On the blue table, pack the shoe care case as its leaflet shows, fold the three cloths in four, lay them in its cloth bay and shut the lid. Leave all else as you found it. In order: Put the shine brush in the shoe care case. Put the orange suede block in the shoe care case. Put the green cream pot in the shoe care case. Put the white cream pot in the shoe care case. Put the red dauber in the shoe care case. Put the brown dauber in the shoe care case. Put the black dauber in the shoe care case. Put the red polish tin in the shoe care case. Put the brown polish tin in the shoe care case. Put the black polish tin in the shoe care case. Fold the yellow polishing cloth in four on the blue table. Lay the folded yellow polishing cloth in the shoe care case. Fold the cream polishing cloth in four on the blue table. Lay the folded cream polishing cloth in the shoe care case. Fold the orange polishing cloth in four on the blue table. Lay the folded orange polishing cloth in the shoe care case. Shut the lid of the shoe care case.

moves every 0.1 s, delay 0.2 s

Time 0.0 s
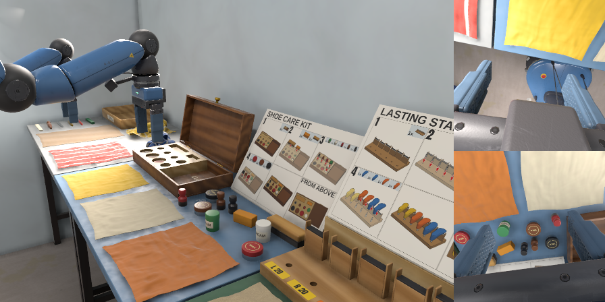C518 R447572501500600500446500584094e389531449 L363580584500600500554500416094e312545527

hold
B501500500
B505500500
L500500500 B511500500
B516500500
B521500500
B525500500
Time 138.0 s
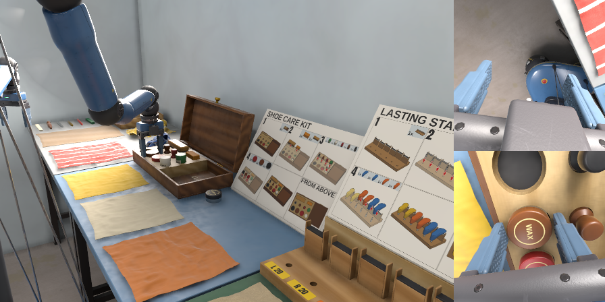C518 R425622617500600500584500554060e408562539 L287598635500600500598500479094e292563558

R524489468
R527495464
R528498463
R528499463500499500500
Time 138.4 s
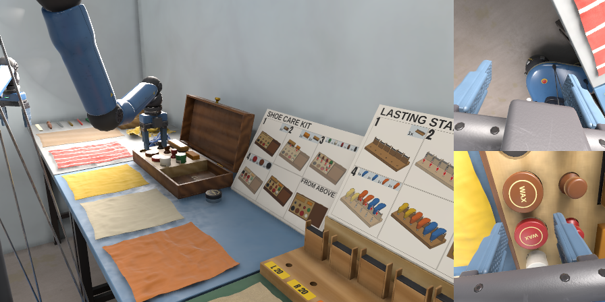C518 R431614608500600500584500554060e409565531 L287598635500600500598500479094e292563558

R529500463
R529501463500500500503
R530502465
R531503466499500500504
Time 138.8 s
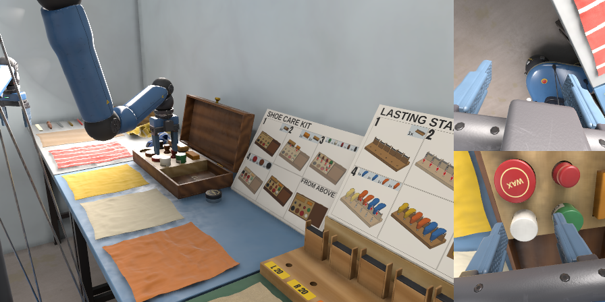C518 R444614591500600501584500555060e410568520 L287598635500600500598500479094e292563558

R531504466
R531505466499500500506
R531506466
R531507466500500499500
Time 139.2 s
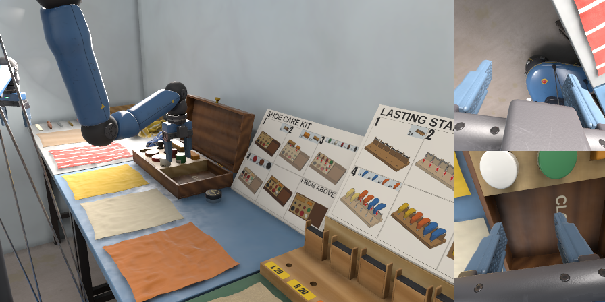C518 R457615576500600500584500554064e411570513 L287598635500600500598500479094e292563558

R531507466
R530507466
R530508466
R529510466
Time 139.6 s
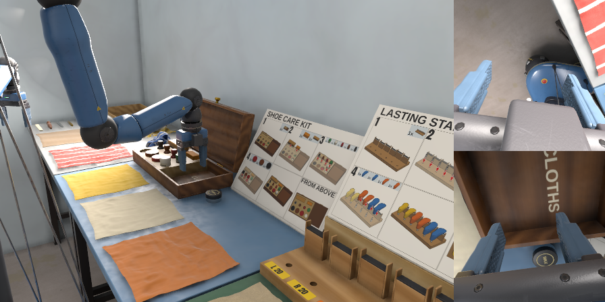C518 R471618561500600501584500554066e412570508 L287598635500600500598500479094e292563558

R526514468
R522518472
R514522482
R506524492
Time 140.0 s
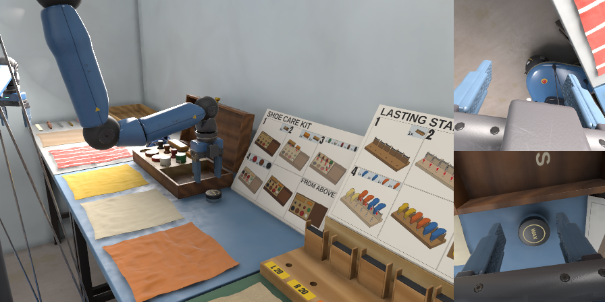C518 R483623546500600501584500554066e414570506 L287598635500600500598500479094e292563558

R501523498
R500518500
R499510500
hold
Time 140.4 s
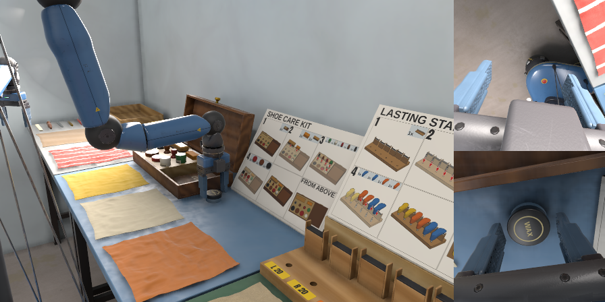C518 R487633541500600500584500554066e416570506 L287598635500600500598500479094e292563558

hold
R500499500
R500499500500500500495
hold
